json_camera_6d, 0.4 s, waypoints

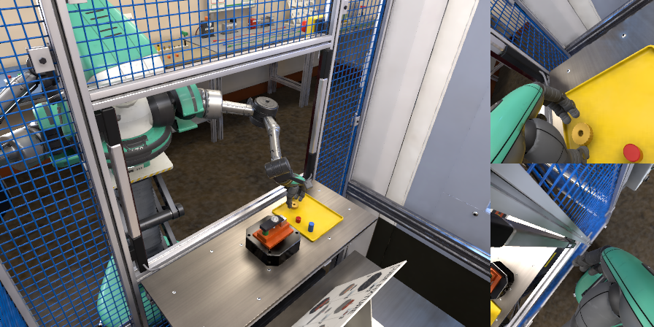R -353 -63 872, 75 32 58, -30 94 -13, 96, tips 15 -12 123, 21 106 124, 4 106 125, -13 107 122, -28 104 102. L 175 133 1208, -2 82 57, -65 43 -63, 39, tips 15 -19 124, 24 -74 125, 6 -74 125, -10 -40 67, -21 -39 60. Base. Camera 821, 2 -83 -56
{"right": {"position": [-0.353, -0.063, 0.872], "rotation": [0.591, 0.084, -0.802, -0.305, 0.944, -0.126], "gripper": 0.096, "thumb": [0.015, -0.012, 0.123], "index": [0.021, 0.106, 0.124], "middle": [0.004, 0.106, 0.125], "ring": [-0.013, 0.107, 0.122], "little": [-0.028, 0.104, 0.102]}, "left": {"position": [0.175, 0.133, 1.208], "rotation": [0.763, 0.380, -0.523, -0.646, 0.428, -0.632], "gripper": 0.039, "thumb": [0.015, -0.019, 0.124], "index": [0.024, -0.074, 0.125], "middle": [0.006, -0.074, 0.125], "ring": [-0.010, -0.040, 0.067], "little": [-0.021, -0.039, 0.060]}, "base": [0.000, 0.000, 0.000]}

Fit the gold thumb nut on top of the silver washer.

{"right": {"position": [-0.353, -0.063, 0.872], "rotation": [0.591, 0.084, -0.802, -0.305, 0.944, -0.126], "gripper": 0.096, "thumb": [0.015, -0.012, 0.123], "index": [0.021, 0.106, 0.124], "middle": [0.004, 0.106, 0.125], "ring": [-0.013, 0.107, 0.122], "little": [-0.028, 0.104, 0.102]}, "left": {"position": [0.175, 0.144, 1.215], "rotation": [0.763, 0.380, -0.523, -0.646, 0.428, -0.632], "gripper": 0.040, "thumb": [0.015, -0.019, 0.125], "index": [0.024, -0.073, 0.126], "middle": [0.006, -0.073, 0.125], "ring": [-0.010, -0.040, 0.066], "little": [-0.021, -0.039, 0.060]}, "base": [0.000, 0.000, 0.000]}
